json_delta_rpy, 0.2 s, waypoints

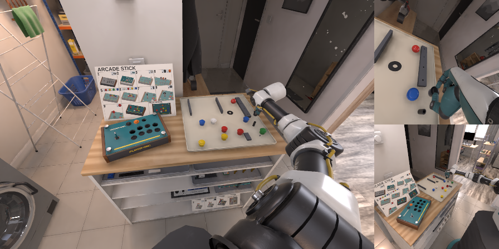R 357 -794 68, 0 -1 -100, 54 -84 1, 5, tips 18 32 107, 18 60 108, 7 44 65, -10 41 58, -22 40 53. Base. Head -38 42. Camera 69 -59 611, 57 -45 -69, -61 -79 1

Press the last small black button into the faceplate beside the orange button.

{"arm": {"position": {"x": 34.2, "y": 40.8, "z": 21.1}, "rotation": {"roll": 0.1, "pitch": 0.0, "yaw": 5.0}, "grip": 0.00, "thumb": {"thumb_x": 0.0, "thumb_y": 3.7, "thumb_z": -2.4}, "index": {"index_x": 1.0, "index_y": -5.9, "index_z": -2.7}, "middle": {"middle_x": 0.0, "middle_y": 1.0, "middle_z": -2.0}, "ring": {"ring_x": -0.1, "ring_y": 0.3, "ring_z": -0.7}, "little": {"little_x": 0.3, "little_y": 0.1, "little_z": -0.3}}, "base": {"forward": -0.1, "left": 0.0, "turn_left": 0.0}}
